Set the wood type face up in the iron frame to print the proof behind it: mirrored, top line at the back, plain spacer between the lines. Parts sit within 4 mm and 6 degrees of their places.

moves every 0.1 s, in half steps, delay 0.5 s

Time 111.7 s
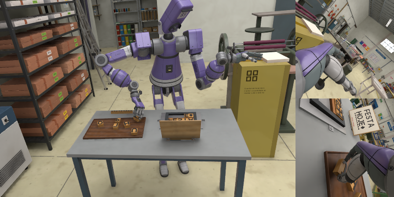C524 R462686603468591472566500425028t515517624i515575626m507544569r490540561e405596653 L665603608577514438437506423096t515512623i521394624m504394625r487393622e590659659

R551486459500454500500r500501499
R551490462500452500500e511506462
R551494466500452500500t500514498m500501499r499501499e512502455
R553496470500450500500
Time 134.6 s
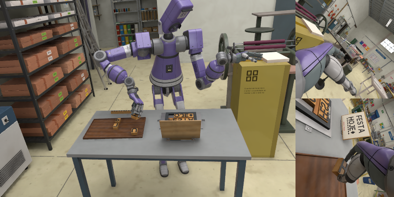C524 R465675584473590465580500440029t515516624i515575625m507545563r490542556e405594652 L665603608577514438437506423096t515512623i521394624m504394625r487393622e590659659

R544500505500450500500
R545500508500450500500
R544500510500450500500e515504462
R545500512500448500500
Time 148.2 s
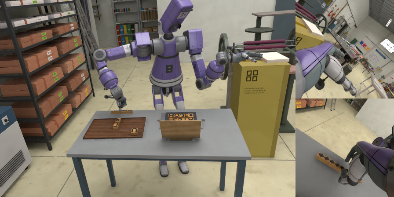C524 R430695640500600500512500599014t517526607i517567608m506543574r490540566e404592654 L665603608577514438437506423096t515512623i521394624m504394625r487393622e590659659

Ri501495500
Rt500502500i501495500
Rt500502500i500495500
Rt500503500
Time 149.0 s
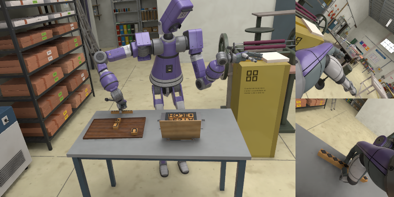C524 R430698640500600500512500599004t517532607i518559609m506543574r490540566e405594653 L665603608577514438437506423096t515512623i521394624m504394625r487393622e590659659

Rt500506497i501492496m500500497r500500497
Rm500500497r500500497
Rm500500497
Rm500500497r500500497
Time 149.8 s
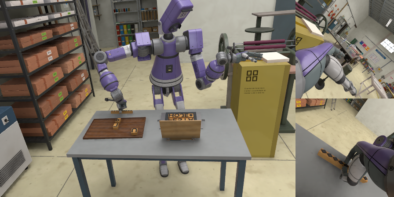C524 R430698640500600500512500599003t517533606i518558608m506544568r490540560e405594653 L665603608577514438437506423096t515512623i521394624m504394625r487393622e590659659

R519440496m500501498r500501499
R540444490
R561458483500500500500
R580470476i502492496r499501499
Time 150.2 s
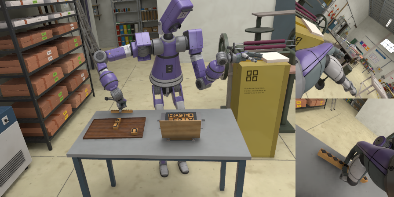C524 R430693640500600500512500599003t517533606i518558608m507544565r490541557e404592655 L665603608577514438437506423096t515512623i521394624m504394625r487393622e590659659

R591478474
R600486472e523528429
R602490471e529526419
R602494471
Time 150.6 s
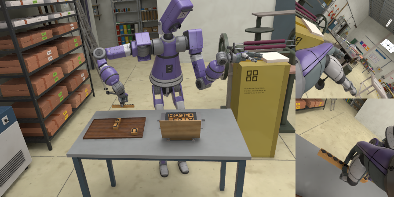C524 R438682638500600500512500599003t517533606i518558608m506545563r490542557e403590657 L665603608577514438437506423096t515512623i521394624m504394625r487393622e590659659

R604496472
R605498471
R602500471
R604500472498502499500
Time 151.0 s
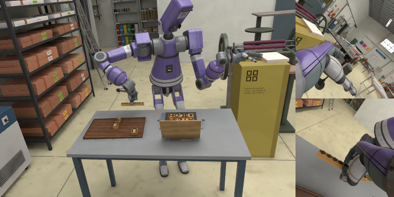C524 R459679632499600500512500599003t517534606i519558608m506545563r489543556e408595642 L665603608577514438437506423096t515512623i521394624m504394625r487393622e590659659

R602500471e575524429
R603502470e583520432
R602504471e585522439
R602508471e590526446
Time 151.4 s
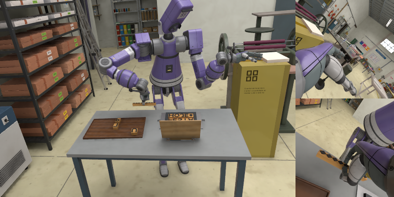C524 R481678626499600500512500599003t517534606i519558608m506545563r489543556e420603624 L665603608577514438437506423096t515512623i521394624m504394625r487393622e590659659

R600510472e591524456
R602514471e595522464
R597520472e594522473
R587524476e587522480
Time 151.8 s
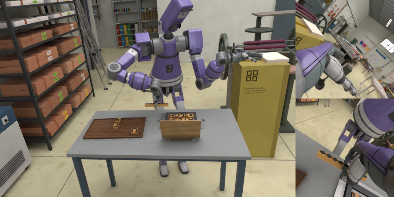C524 R506679619499600500513500599003t517534606i519558608m506545563r489543556e437608609 L665604608577514438437506423096t515512623i521394624m504394625r487393622e590659659

R572526480e574520489
R555524486e557516494
R535518490
R518512495
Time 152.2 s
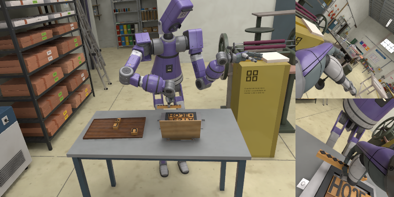C524 R528683612499600500513500599003t517534606i519558608m506545563r489543556e458613601 L665603608577514438437506423096t515512623i521394624m504394625r487393622e590658659

hold
hold
hold
R499502502501502498500
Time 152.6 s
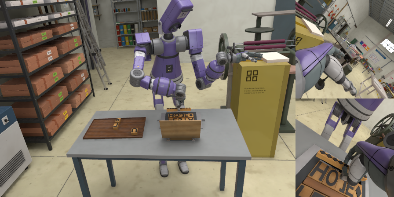C524 R538687610499600500513500599003t517534606i519558608m506545563r489543556e471617599 L665603608577514438437506423096t515512623i521394624m504394625r487393622e590659659

R499508502501504498500
R501510503501506498500
R501510503501506498500t501505498i501492495
R499510504502506497500
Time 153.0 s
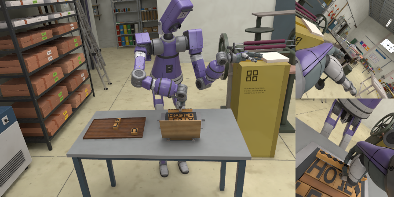C524 R539688609500600500513501599003t517534606i519558608m506545563r489543556e472617599 L665603608577514438437506423096t515512623i521394624m504394625r487393622e590659659

R498512503502506497500
R500510500501506498500
R499504494
R499500490
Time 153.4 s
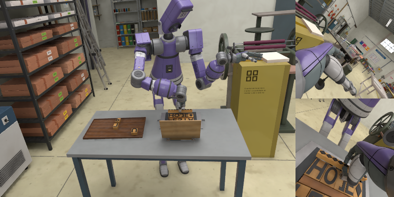C524 R539689610501600500517499599003t517534606i519558608m506545563r489543556e471619600 L665603608577514438437506423096t515512623i521394624m504394625r487393622e590659659

R500504493500500507500
R504508498501500513500
R506506499
R507504497
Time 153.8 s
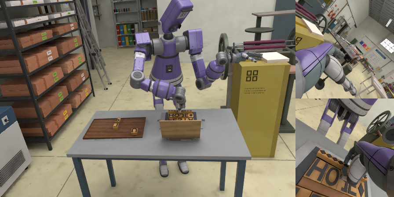C524 R538691610503600501520498598003t518534606i519558608m506545563r489543556e469620601 L665603608577514438437506423096t515512623i521394624m504394625r487393622e590659659

R503504499499500494500
R500506500498500489500
R498508499499500490500
R500506500
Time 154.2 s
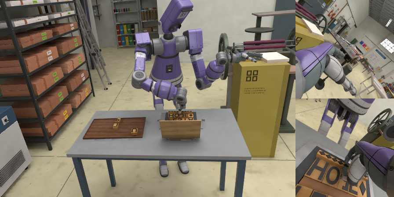C524 R539692609497600502520499598003t517534606i519558608m506545563r489543556e473620601 L665603608577514438437506423096t515512623i521394624m504394625r487393622e590659659

R500502500
hold
hold
Rt501503499i500496498
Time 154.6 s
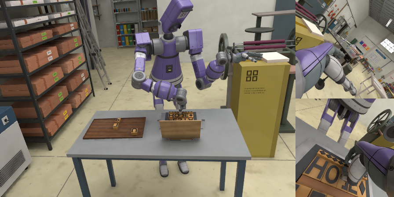C524 R539694609502600501520498598003t517534606i519558608m506545563r489543556e471621602 L665603608577514438437506423096t515512623i521394624m504394625r487393622e590659659

Rt501500500i500499500
Rt500499500i500501500
Rt500498500i500502500
Rt500497500i500502499
Rt500496500i500503499
Rt500494502i500504500
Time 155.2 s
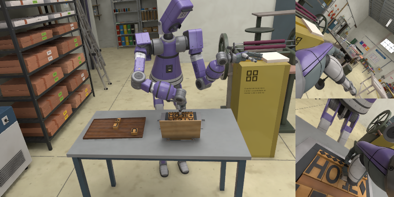C524 R539694609503600501520498598003t517534606i519558608m506545563r489543556e471622602 L665603608577514438437506423096t515512623i521394624m504394625r487393622e590659659

Rt500495501i500503500
Rt500496501
hold
R500498500
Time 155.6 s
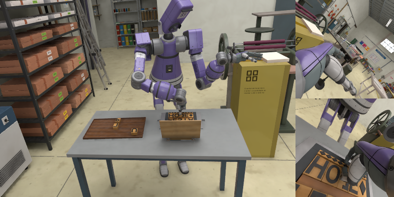C524 R539694609503600501520498598007t518531606i519561608m506545563r489543556e471622602 L665603608577514438437506423096t515512623i521394624m504394625r487393622e590659659

R500494500497500501500
R500484500m500500501
R499470502497500501500t500503500i499501500m500499505r500498505
R493456507m500500506r501497506e484474492
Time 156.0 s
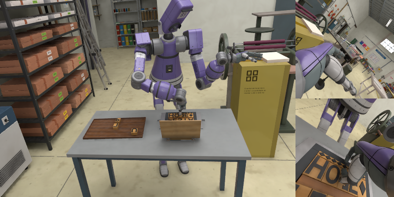C524 R539694609503600501520498598013t518527606i519564608m506545563r489543556e471622602 L665603608577514438437506423096t515512623i521394624m504394625r487393622e590659659

R486446515m500500506r501497507e475468491
R479440522t500497500i499504500m500500506r501499505e466468494
R470442531m500499505r500500504e457472496
R464448536t499495500i499505500
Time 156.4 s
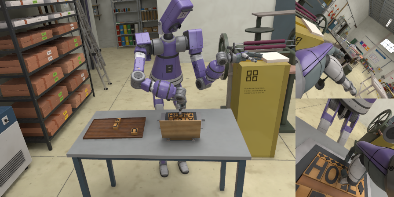C524 R539689610502600499520500598012t518527607i519564608m506544566r489541558e470620601 L665603608577514438437506423096t515512623i521394624m504394625r487393622e590659659

R462458540t499495500i499505500
R469468532t499496500i499504500
R476480525t499494500i499506500
R485488516
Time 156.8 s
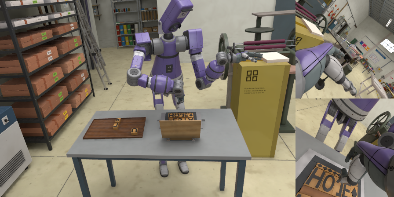C524 R535678614502600499520501598015t518526607i518568608m506544573r490540564e463613599 L665603608577514438437506423096t515512623i521394624m504394625r487393622e590659659

hold
hold
hold
hold
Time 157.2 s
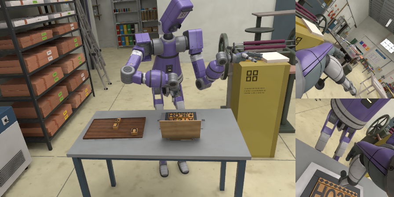C524 R528670621502600499520500598025t516519607i516575608m506543574r490540566e454610601 L665603608577514438437506423096t515512623i521394624m504394625r487393622e590659659

hold
hold
hold
hold
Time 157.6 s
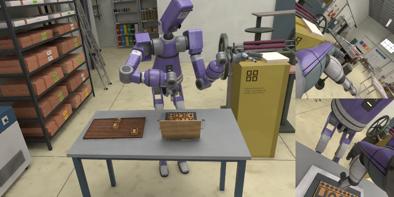C524 R527670622502600499520500598027t516518607i516576608m506543574r490540566e453610601 L665603608577514438437506423096t515512623i521394624m504394625r487393622e590659659

hold
hold
hold
hold
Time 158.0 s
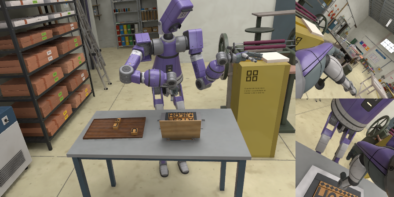C524 R527670622502600499520500598027t516518607i516576608m506543574r490540566e453610601 L665603608577514438437506423096t515512623i521394624m504394625r487393622e590659659

hold
hold
hold
hold
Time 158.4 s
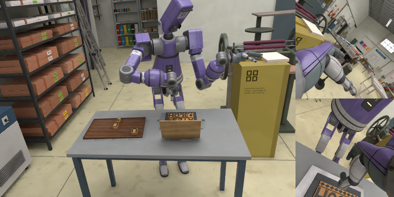C524 R527670622502600499520500598027t516518607i516576608m506543574r490540566e453610601 L665603608577514438437506423096t515512623i521394624m504394625r487393622e590659659

done
